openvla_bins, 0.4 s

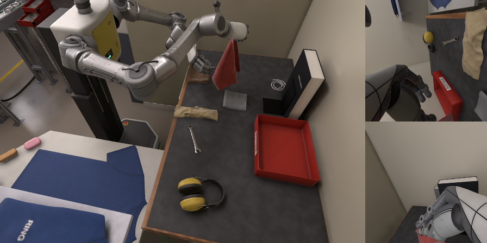R 246 -407 968, 11 -20 97, 99 10 -9, 0, tips 18 45 135, 27 51 135, 7 54 137, -11 49 130. L 133 -275 1077, 87 44 23, 22 -76 61, 32, tips 15 -26 134, 25 -75 135, 6 -75 135, -11 -75 131. Base. Camera 1820, -1 -62 -78

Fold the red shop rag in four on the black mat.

127 127 129 128 128 128 0 128 128 128 128 128 128 128 128 128 128 128 128 128 128 128 128 128 128 80 128 128 128 128 128 128 128 128 128 128 128 128 128 128 128
